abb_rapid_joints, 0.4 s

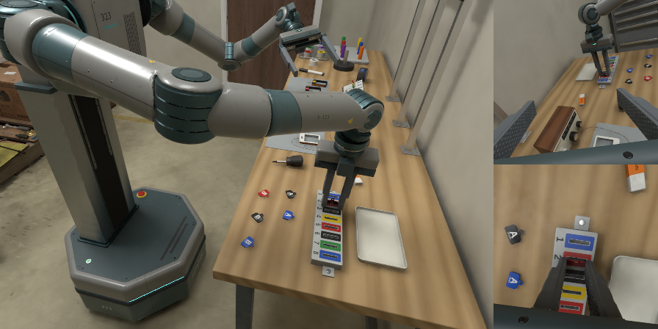R joints 85 23 -96 61 92 -79 -51, 755 -175 761, -2 5 -100, 100 -1 -2, 29. L joints 34 43 -13 112 88 -63 143, 656 206 974, 50 -79 -35, -87 -45 -21, 128. Torso joints 604. Camera 669 -778 1284, -18 79 -59, 97 24 3
T_ROB_R: MoveAbsJ [84.5,22.5,-95.6,61.3,91.9,-79.5,-51.0], vmax, fine, tool0;
T_ROB_R: g_MoveTo 28.9;
T_ROB_L: MoveAbsJ [33.9,43.4,-12.8,112.1,87.6,-63.4,143.4], vmax, fine, tool0;
T_ROB_L: g_MoveTo 128.0;
Set_torso [603.7];

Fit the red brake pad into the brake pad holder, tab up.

T_ROB_R: MoveAbsJ [85.0,21.3,-96.8,61.2,90.4,-80.5,-49.7], vmax, fine, tool0;
T_ROB_R: g_MoveTo 0.0;
